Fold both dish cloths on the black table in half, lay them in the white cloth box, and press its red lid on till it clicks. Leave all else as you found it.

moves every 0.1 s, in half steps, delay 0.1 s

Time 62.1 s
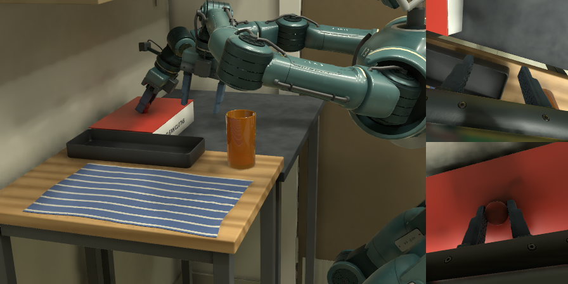C519 R449619655447583516530500595031e548574671 L489604605480598506593521471068e512561528

R500536502
R500542502
R500548502
R500550502
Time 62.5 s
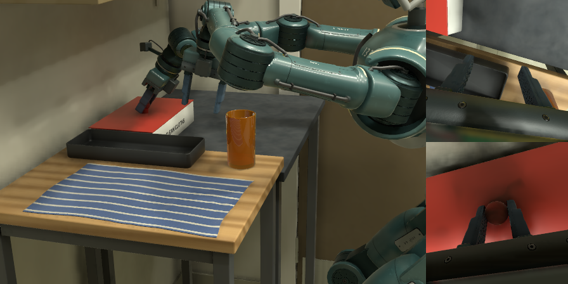C519 R449619655446582517530500595031e549574672 L489603605480598506593521471068e512561528

R500554502
hold
R502554501
hold
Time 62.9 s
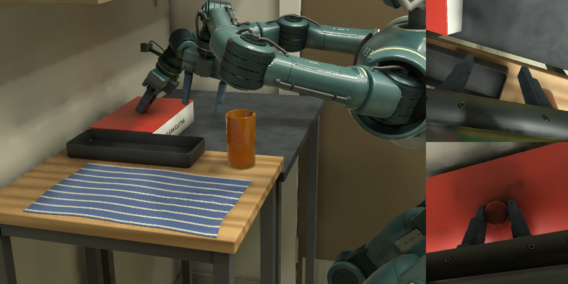C519 R448620655445582517530500595031e549574672 L489603605480598506593521471068e512561528

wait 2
R502552501
R502554501
R502556501
R502556501
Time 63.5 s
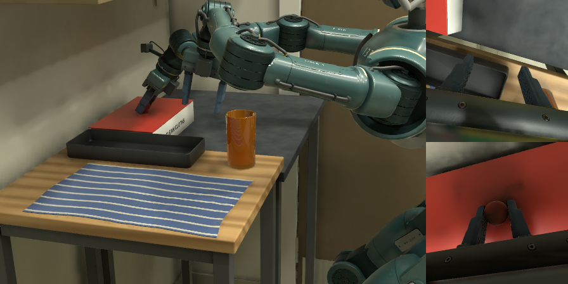C519 R448620655445582517530501595031e549574672 L489603605480598506593521471068e512561528

R502558501
hold
R502558501
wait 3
R502542501
R500528502
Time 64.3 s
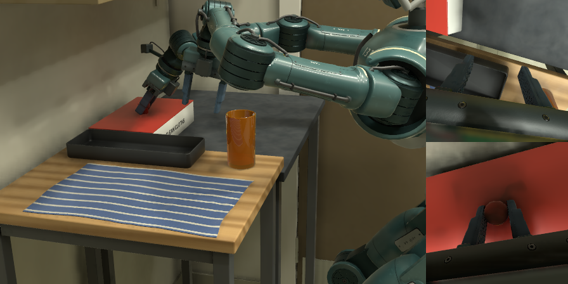C519 R448620655445582517530500595031e549575672 L489603605480598506593521471068e512561528

R500516502
R500506502
R500502502
R500498502
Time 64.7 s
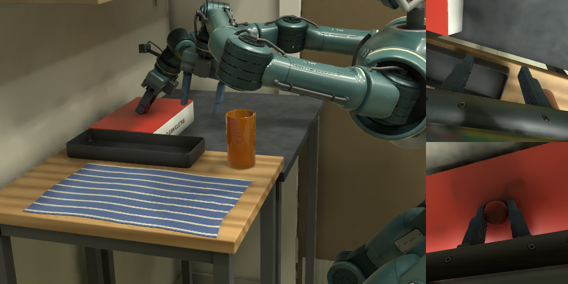C519 R449620655448584516530500595031e548574671 L489604605480598506593521471068e512561528

hold
hold
hold
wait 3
R500496500500500502510
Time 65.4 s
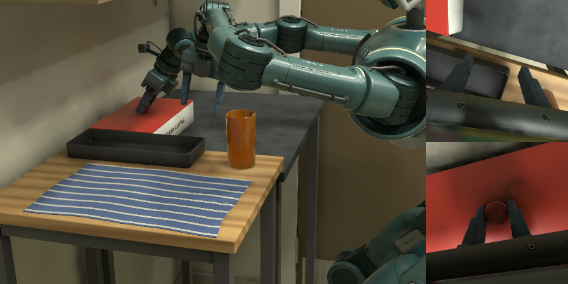C519 R449620655448584516530500595031e548574671 L489604605480598506593521471068e512561528

R502492500500500502507
R510482498500500500514
R517470496 L500502500
R528460497500500500516
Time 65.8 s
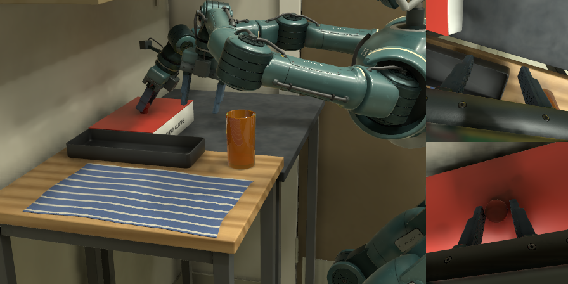C519 R450617655448584516530500595043e549573672 L489604605480598506593521471068e512561528

R541458506
R552464520500500498511
R564472534e539466575
R572482542500500500513e549466581
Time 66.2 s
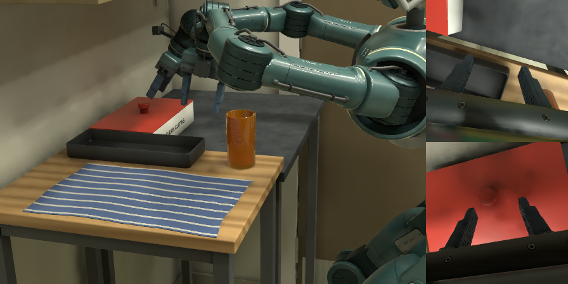C519 R460609658448584516530500595065e553566683 L489604605480598506593521471068e512561528

R573486544
R561490537500500498506
R544492528
R525498517
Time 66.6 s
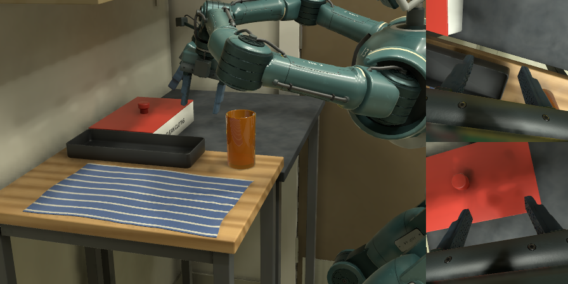C519 R474605666448584516530500595080e564561699 L489604605480598506593521471068e512561528

R510500506
hold
hold
hold
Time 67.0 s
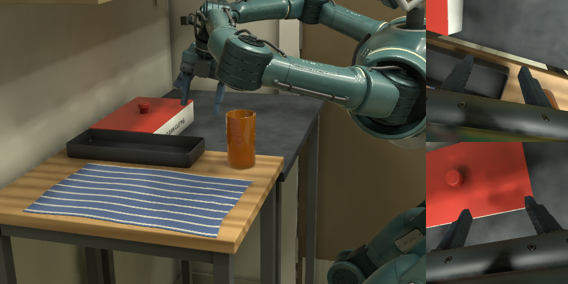C519 R476605668448584516530500595080e567560702 L489604605480598506593521471068e512561528

hold
hold
hold
hold
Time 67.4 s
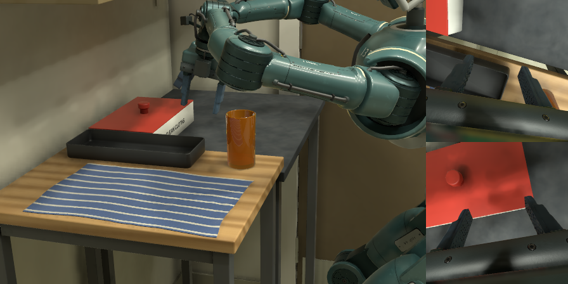C519 R476605668448584516530500595080e566560702 L489604605480598506593521471068e512561528

hold
hold
hold
hold
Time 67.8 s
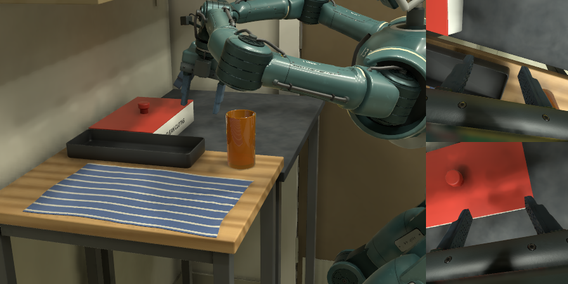C519 R476605668448584516530500595080e566560702 L489604605480598506593521471068e512561528

done
